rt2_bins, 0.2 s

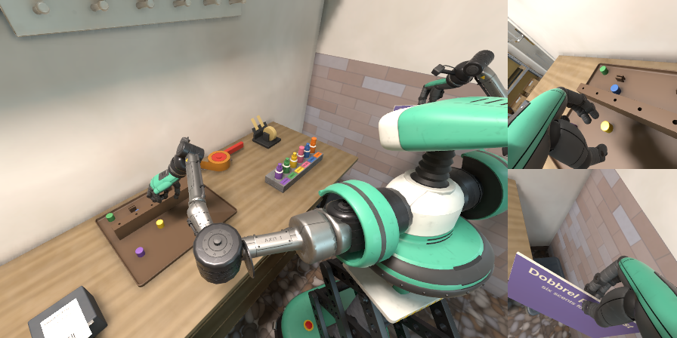R 395 -394 342, 0 0 -100, 94 -33 0, 0, tips 16 39 124, 25 51 126, 5 52 125, -10 43 56, -22 42 51. L 444 625 133, 5 1 -100, -12 -99 -2, 39, tips 15 -20 124, 24 -74 125, 7 -74 125, -10 -40 66, -21 -39 60. Base. Camera -177 538 717, 72 -27 -63, -34 -94 2

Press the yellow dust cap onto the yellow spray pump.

0 128 128 128 128 128 128 255 128 128 128 128 128 128 128 128 128 128 128 128 128 128 128 122 153 103 128 128 137 152 128 128 128 128 128 128 128 128 128 128 128 128 128 128 128 128 128 128
